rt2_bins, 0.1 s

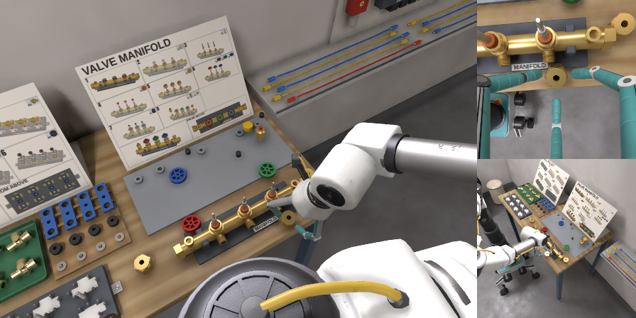R 291 -421 60, 29 4 -96, -43 -89 -17, 48, tips 0 -31 199, 27 15 199, -26 15 199. Base. Camera 10 -193 769, 55 -20 -81, -38 -92 -3

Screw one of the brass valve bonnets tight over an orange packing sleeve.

0 130 128 122 128 128 128 184 128 128 128 128 128 128 128 128 128 128 128 128
